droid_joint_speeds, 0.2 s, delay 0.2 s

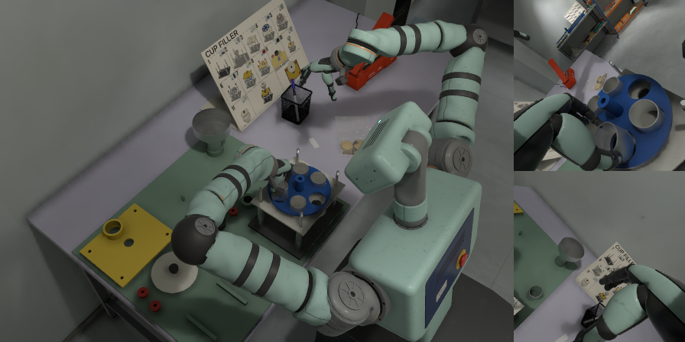R joints 151 93 -104 123 -111 90 -147, 475 -239 1096, 0 0 -100, 100 0 0, 81, tips 13 -10 103, 18 89 104, 3 90 105. L joints 126 55 -99 115 132 -40 -7, 428 -19 943, 0 0 -100, 0 100 0, 26, tips 13 -11 105, 12 -62 105, 6 -38 53. Torso joints 149. Base. Camera -29 643 1993, 40 -49 -78, -78 -62 -1

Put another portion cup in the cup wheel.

[0.00, 0.00, 0.00, 0.00, 0.00, 0.00, 0.00, 0.00, 0.000, 0.000, 0.000, 0.000, 0.000, 0.000, 0.000, 0.000, 0.000, -0.04, -0.02, -0.02, 0.00, -0.07, 0.05, 0.00, 0.86, 0.000, 0.000, 0.000, 0.000, 0.000, 0.000, 0.000, 0.000, 0.000, 0.000, 0.000, 0.000, 0.00]
